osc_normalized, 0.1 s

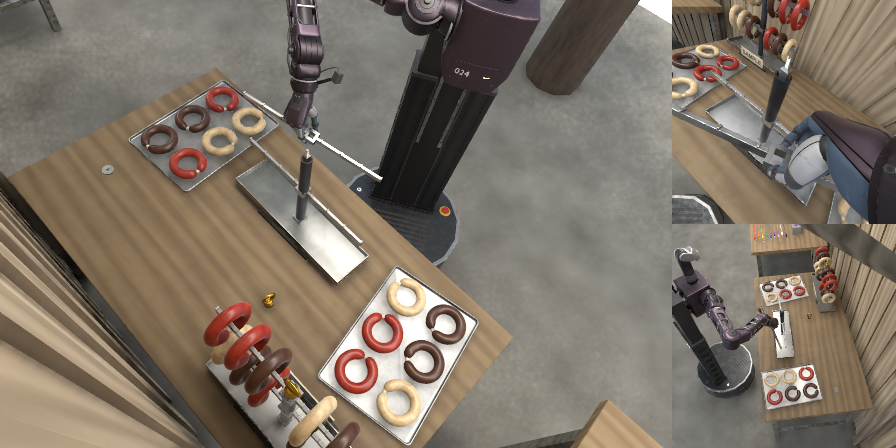R 322 -355 244, -8 37 -93, 91 -34 -22, 13, tips 12 22 104, 13 57 105, 5 38 53, -8 35 47, -18 35 43. Base. Camera 1097 -230 1158, -51 -1 -86, -22 97 12

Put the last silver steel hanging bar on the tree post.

[0.063, -0.021, 0.142, -0.003, 0.000, -0.008, 1.00, 0.000, 0.000, 0.000, 0.000, 0.000, 0.000, 0.000, 0.000, 0.000, 0.000, 0.000, 0.000, 0.000, 0.000, 0.000, 0.000, 0.000, 0.000]
